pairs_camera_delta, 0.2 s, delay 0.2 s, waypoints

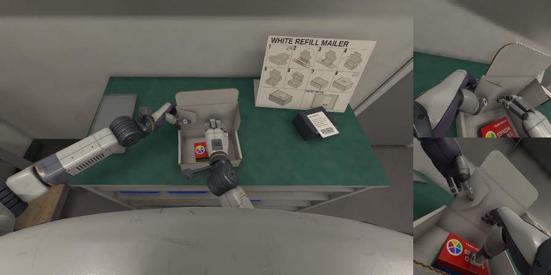R 12 -1 690, -6 -10 99, -7 -99 -10, 85, tips 16 -3 122, 21 97 126, 4 97 125, -13 98 121, -28 97 106. L -68 -69 664, 85 24 47, 4 87 -50, 2, tips 14 -37 123, 19 -54 124, 4 -54 125, -12 -54 120, -27 -53 109. Base. Head 0 60. Camera 1485, 0 -50 -86

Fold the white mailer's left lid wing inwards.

R: position x=+1 y=+2 z=+5 rotation rx=-0.2 ry=+0.1 rz=-0.2 grip=+11 thumb thumb_x=+2 thumb_y=-10 thumb_z=-2 index index_x=+0 index_y=+7 index_z=-2 middle middle_x=+0 middle_y=+0 middle_z=+0 little little_x=+0 little_y=+1 little_z=+0 | L: position x=+0 y=+2 z=+1 rotation rx=-0.3 ry=-0.9 rz=+0.3 grip=-2 thumb thumb_x=+1 thumb_y=-26 thumb_z=-11 index index_x=+0 index_y=+16 index_z=-8 middle middle_x=+1 middle_y=+11 middle_z=-6 ring ring_x=+0 ring_y=+4 ring_z=-2 little little_x=+0 little_y=+0 little_z=+0 | base forward=+0 left=+0 turn_left=+0.0 | head pan=+0.1 tilt=-0.4
